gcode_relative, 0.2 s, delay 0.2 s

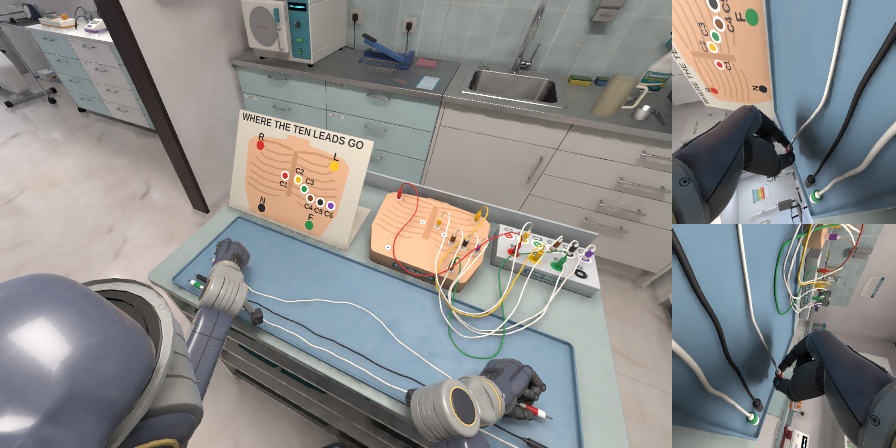R 367 -211 33, 1 -81 -59, 100 1 0, 1, tips 15 35 124, 16 58 125, 6 44 70, -10 40 62, -21 39 56. L 365 495 33, 0 81 -59, -100 0 0, 0, tips 15 -36 125, 16 -58 125, 6 -44 70, -10 -40 62, -22 -39 56. Base. Camera 104 37 618, 63 31 -71, 45 -90 0

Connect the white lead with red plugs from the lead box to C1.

T1 G91 G1 X-21.4 Y6.4 Z-0.2 A0.0 B0.0 C0.0 S0.0
T2 G91 G1 X-21.9 Y-6.9 Z0.1 A0.0 B0.0 C0.0 S0.0
